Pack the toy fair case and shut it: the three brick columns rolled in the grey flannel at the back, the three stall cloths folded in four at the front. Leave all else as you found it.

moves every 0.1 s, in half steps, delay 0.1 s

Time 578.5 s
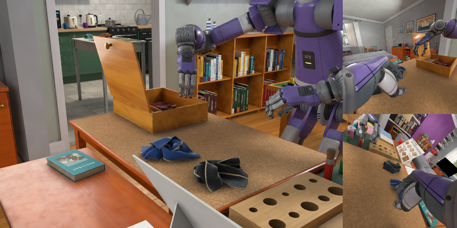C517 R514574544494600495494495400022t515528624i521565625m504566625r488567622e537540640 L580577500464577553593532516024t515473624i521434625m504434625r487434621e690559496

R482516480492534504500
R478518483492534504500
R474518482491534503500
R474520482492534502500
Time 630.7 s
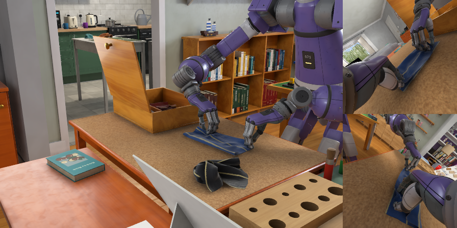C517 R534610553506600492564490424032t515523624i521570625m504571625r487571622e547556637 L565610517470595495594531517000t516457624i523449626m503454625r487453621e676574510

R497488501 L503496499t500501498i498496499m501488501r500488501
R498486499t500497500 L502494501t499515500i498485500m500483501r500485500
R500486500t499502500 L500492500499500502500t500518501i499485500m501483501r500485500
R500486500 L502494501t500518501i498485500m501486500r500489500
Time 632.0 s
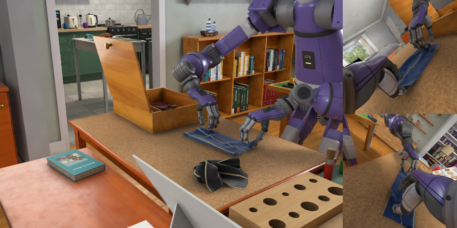C517 R534603553506599492564490424043t515517624i521576625m504576625r487577622e545554638 L566606517469595495594531516034t515477625i521429626m504429625r487428621e677573509

R489472498 L503470499499510497500
R488476497502500501500 L501472496499518494500
R488484497 L501480496498526492500
R487488498503500502500 L499486494497530491500
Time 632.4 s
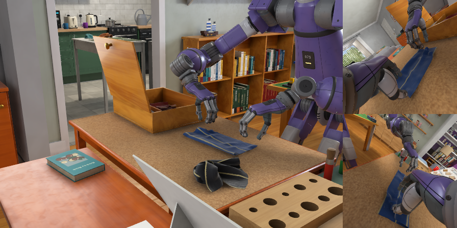C517 R531598553506600493564491424043t515518624i521576625m504576625r487577622e544552637 L567601517472596497596528504043t515482624i521424626m504424626r487423621e675568500

R487492498 L498490496497532491500
R485492497502500501500 L496490495497534491500
R485492494502500501500 L497490493497534491500
R486492495503500502500 L499490494497532491500
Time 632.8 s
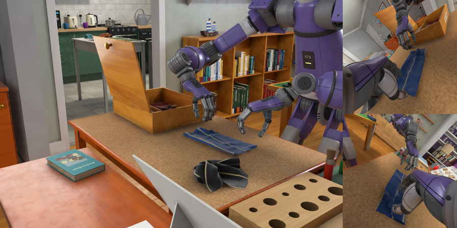C517 R528597552505600494564493424043t515517624i521576625m504576625r487577622e542550635 L566599516479598500596521481043t515482624i521424626m504424626r487423621e671560488

R488492497503500502500 L498490496498532489500
R485492497503500502500 L498490496498532489500
R485492497 L496490495497534491500
R485492497503500502500 L498490496497534491500
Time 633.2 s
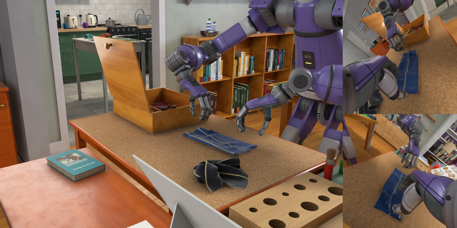C517 R525595552503600497564495424043t515518624i521576625m504576625r487577622e541549633 L566597515486599501590513459043t515482624i521424626m504424626r487423621e665553481

R485492497 L498490496498534489500
R485492497502500504500 L498490496498532489500
R486492495 L498490496497532491500
R486490495503500502500 L498490496497534491500
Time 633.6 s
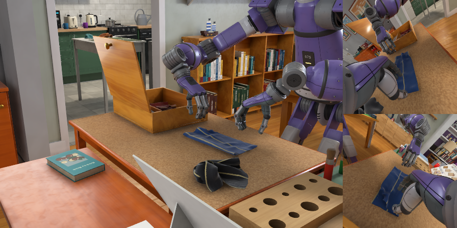C517 R522593551501600498564498424043t515518624i521576625m504576625r487577622e540548631 L566595514493600502579506439043t515482624i521424626m504424626r487423621e658549478

R488492497 L497490498497534491500
R489494498502500501500 L497492498498526492500
R491496499 L498494499497518493500
L500496500498510496500
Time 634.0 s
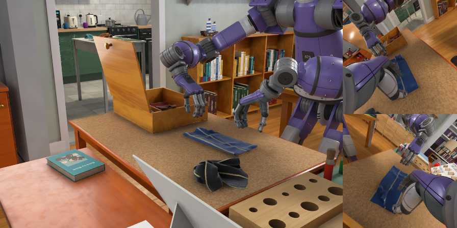C517 R520592550501600500565499424043t515518624i521576625m504576625r487577622e539546629 L566593514499600500565501424043t515482624i521424626m504424626r487423621e651547478

hold
R500500500
hold
Rt500499500i500501500 L497502501t500501500i500499500m500499500
R503502492 L494504508
R506506480502500501500 L488504518m500499500
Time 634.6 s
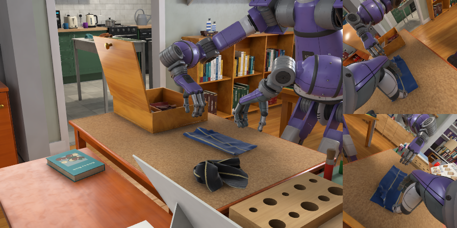C517 R520592550501600500564499424044t515517624i521576625m504576625r487577622e539546629 L566593514500600500564500423044t515483624i521423626m504424626r487423621e650547478

R511510466 L480506530e476504508
R514514459 L474510538
R513514456499502502500 L472512541
R516514455 L474514543
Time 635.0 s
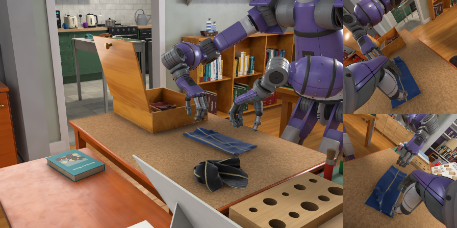C517 R522594543500600500564500424045t515517624i521577625m504576625r487577622e539548622 L561595520500600500564500423045t515483624i521423626m504423626r487423621e644549480

R519514457 L472512541
R522516457500502500500 L470514540
R524518461 L469516539
R527520463 L470518537
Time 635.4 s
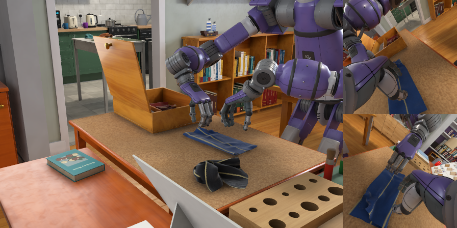C517 R526597534500600500563500423045t515517624i521577625m504576625r487577622e541549615 L555598529500600500564500423045t515483624i521423626m504423626r487423621e637552485

R529524464 L471520536
R530526467 L472522534
R522522474 L479522524
R515516481 L486516517
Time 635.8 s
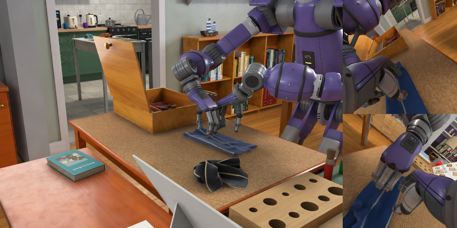C517 R532602527500600500563500423045t515517624i521577625m504576625r487577622e544552610 L549602536500600500564500423045t515483624i521423626m504423626r487423621e631555490

R506510492 L493508510
hold
hold
hold
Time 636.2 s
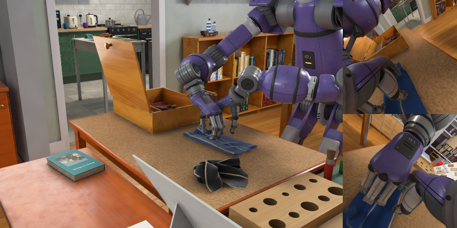C517 R533604526500600500563500423045t515517624i521577625m504576625r487577622e544552609 L548604538500600500564500423045t515483624i521423626m504423626r487423621e630556491

R500506500 L501508498
R503512499 L501514498502502501500
R503518499500498500500 L503520499
R500520500 L502522501
R500522500 L500524500
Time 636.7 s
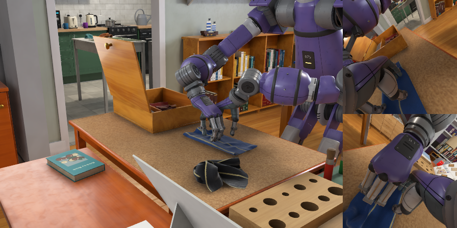C517 R533607526500600500564500423045t515517624i521577625m504576625r487577622e545553608 L548607538500600501563501423045t515483624i521423626m504423626r487423621e631557492

R500518500 L500518500
R500514500 L500512500
R500508500 L500510500
R500504500
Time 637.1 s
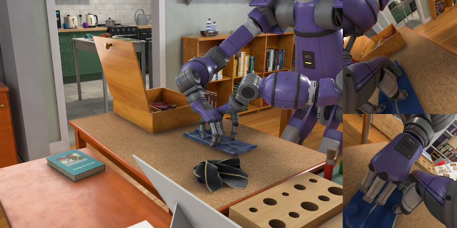C517 R533610526500600500564500423045t515517624i521577625m504576625r487577622e546554608 L548610538500600501563501423045t515483624i521423626m504423626r487423621e631558493

hold
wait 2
R500504500 L500504500
R500506500 L500506500
R500508500 L500508500
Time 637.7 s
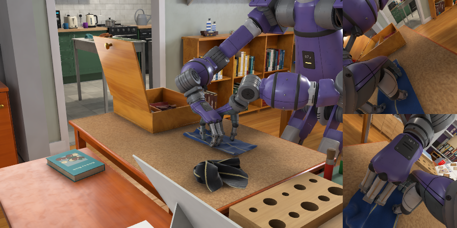C517 R533611526500600500564500423045t515517624i521577625m504576625r487577622e546554608 L548611538500600501563501423045t515483624i521423626m504423625r487423621e631558493

R500508500 L500510500
R500510500 Lm500499500
Rm500501501
Rt501501501 Li501499500
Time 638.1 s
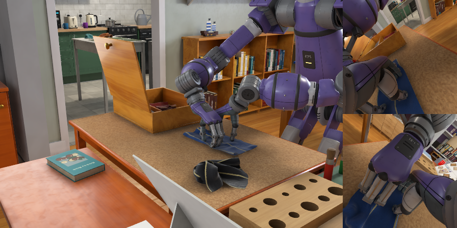C517 R533611525500600500564500423045t515516624i521576625m504575625r487577622e546554607 L548611538499600501563501423045t515484624i521424625m504423625r487423621e631558493

Rm500502501 L501508498
Rt501502501i500501501
Rm500503501 Li500498500
Rt500502500
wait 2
Rt500506500i500495500m500496501r500495500 Lt500495500i500504500m500504500r500504500
R501508503i500494500m500495500r500494500 Lm500505500
Rm500495500 Li500505500m500505500r500505500
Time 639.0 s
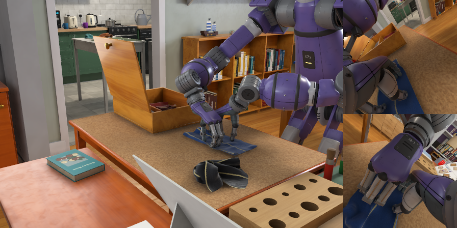C517 R533611525500600500564500423042t515518625i521575626m504575626r487574622e546554607 L548611538499600501563501423044t515483624i521424625m504424625r487425621e631558493

Rt500506500i500493500m500494500r500494500 Lt500495500i500505500m500505500r500504500
R499508502t500506500i500493500m500495500r500494500 Li500505500m500505500r500504500
Rt500507500i500493500m500495500r500494500 Lt500495500i500505500m500505500r500504500
Rt500507500i500493500m500495500r500494500 Lt501495500i500505500m500505500r500504500
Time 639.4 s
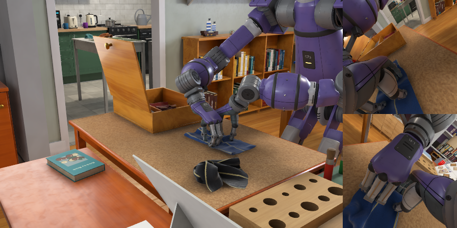C517 R534611525500600500564500423030t515523625i521567626m504568625r487567622e546554607 L548611538499600501563501423035t514480625i521429625m504430625r487430621e631558493

Rt500507499i500493499m500495500r500494500 Lt501495500i500505500m500505500r500504500
Rt500507499i500492499m500495500r500494500 Lt501494500i500505500m500505500r500504500
Rt500507499i500493499m500495500r500494499 Lt500494500i500505500m500505500r500504500
Ri500495500m500495500r500494499 Lt500494500i500505500m500505500r500504500
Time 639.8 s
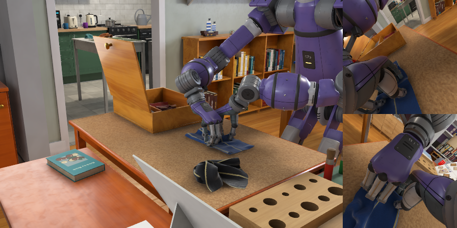C517 R533611525500600500564500423016t515529625i521560625m504562625r487560622e546554607 L548611538499600501563501423025t515476625i521435625m504436625r487435621e631558493

Rt501505500i500495500m500495500r500494500 Lt500494500i500505500m500505500r500504500
Rt501506500i500494500m500495500r500495500 Lt500493500i500505500m500505500r500504500
Rt500506500i500494500m500495500r500495500 Lt501493500i500505500m500505500r500504500
Rt500506500i500493499m500495500r501494500 Lt501493500i500505500m500506500r500504500
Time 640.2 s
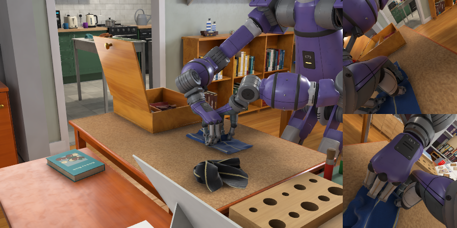C517 R534611525500600500564500423007t515533625i521555626m504556626r487553622e546554607 L548611538499600501563501423014t514470625i521440626m504442626r487440621e631558493

Rt500507499i500493498m500494499r501495500 Lt501492499i500506500m500506500r500504500
Rt500503499m500494499 Lt501491499i500507500m500506500r500504500
Rt500503499i499496499m500494500 Lt500491499i500507499m500506499r500504500
Rt500507498i499497499m500499499 L503508499i500507499m500506499r500505500
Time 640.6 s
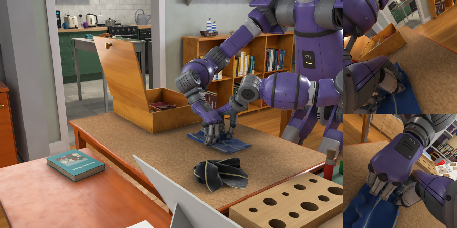C517 R533611525500600500564500423002t515535625i522551626m504551626r488547622e546554607 L548611538499600501563501423004t515465625i521444627m504448626r487445621e631558493

Rt501518495i499491497m500497498 L503508499498500499500t501488496i500508497m500505498r500508500
Rt503529489i498485494m501494496 Lt503477491i499514495m501508496
Rt504534486i498483492m501492496 L501510498t504467485i498519491m501511494
Lr501502500
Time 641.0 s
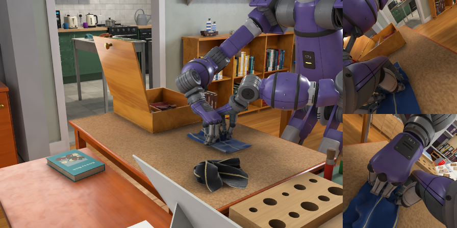C517 R534611525500600500564500423000t514536625i519551626m504551625r488547622e546554607 L548611538499600500563501423000t514464625i522449626m504450626r487451622e631558493

Ri501482492
Rm500491495 Li498518492
hold
hold
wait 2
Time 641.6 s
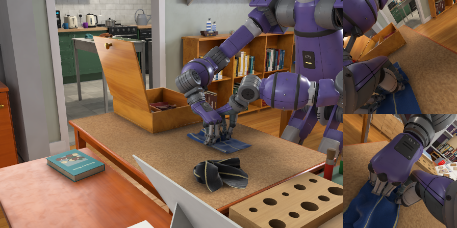C517 R534611525500600500564500423000t515537625i521552626m505551626r488547622e546554607 L548611538499600500563501423000t514464625i521449626m503450626r488452622e631558493

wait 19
R499504502 L503504499
R498500503 L503500499
R498494503 L500494500
R498486503 L500486500
R497480501 L502482501
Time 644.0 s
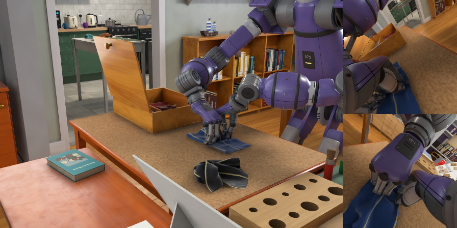C517 R533610526500600500564500423000t515537625i521552626m504552626r488547622e546554608 L548609538499600500563500423000t514464625i521449626m503450626r488452622e631558492

R498480499 L502482501501500498500
R500480500500502500500 L502480501
R499480502 L502478501
R499476502500502500500 L503476499500502500500
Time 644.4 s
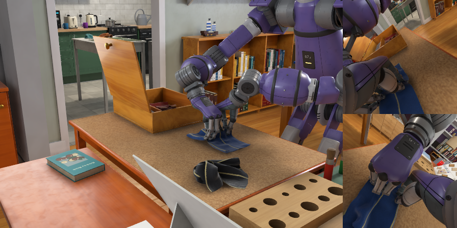C517 R533605526500600500563500422000t515537625i521552626m504552626r488547622e545553609 L548605538500600500563500423000t514464625i521449626m503450626r487452622e630556491

R499472502500502500500 L503472499
R501468503500504500500 L503470502500504500500
R501468503500504500500 L503468502
R501466503500504500500 L503466502500504500500
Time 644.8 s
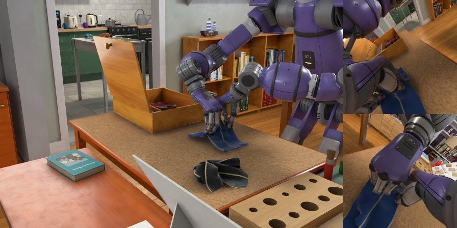C517 R534599526500600500562500421000t515537625i521552626m504552626r488547622e543552611 L549599538500600500561500421000t514464625i520449626m503450626r487452622e630554490

R501466503500504500500 L504466501501504498500
R502462504500506500500 L504464501501506498500
R502462504500506500500 L506462502498506499500
R501458506500506500500 L506460502
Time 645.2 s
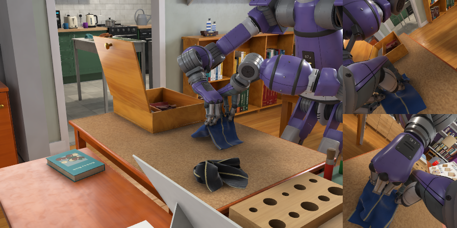C517 R534591527500600500558500419000t515537625i521552626m504552626r488547622e542550613 L550591538500600500558500419000t514464625i520449626m503450626r487452622e628551488

R501460506501504498500 L506462502500504500500
R501466503500504500500 L504468501
R501478503500504500500 L504478501501504498500
R501488503 L503488499
